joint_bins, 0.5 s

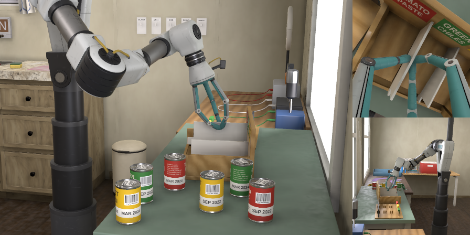R joints 43 37 -70 125 32 -95 161, 518 -85 106, 37 2 -93, 6 -100 0, 0, tips 0 -7 199, 4 5 198, -4 5 198. Torso joints 498. Base. Camera 615 -1497 441, -16 96 -21, 99 16 1

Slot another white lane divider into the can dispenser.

124 127 126 124 123 133 127 80 128 128 128 128 128 128 128 128 128 128 128 128 128
